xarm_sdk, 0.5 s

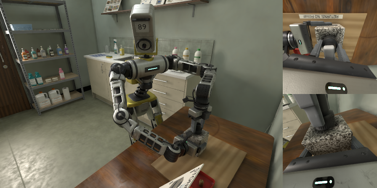R 495 -1 71, -16 96 -24, 99 17 0, 95. L 495 5 147, 0 1 -100, 6 100 1, 48. Base. Camera 871 -566 626, -77 48 -41, 54 84 -2
right.set_servo_cartesian([495.5, -0.9, 71.4, 179.7, -76.0, 100.0])
right.set_gripper_position(734)
left.set_servo_cartesian([495.0, 4.8, 147.0, 179.7, -0.2, 176.7])
left.set_gripper_position(368)
base.move(0.0, 0.0, 0.0)

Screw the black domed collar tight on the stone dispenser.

right.set_servo_cartesian([495.9, -0.9, 71.3, 179.2, -76.0, 100.3])
right.set_gripper_position(654)
left.set_servo_cartesian([494.2, 5.2, 147.0, 179.7, -0.6, 159.6])
left.set_gripper_position(291)
base.move(-0.1, 0.1, 0.0)
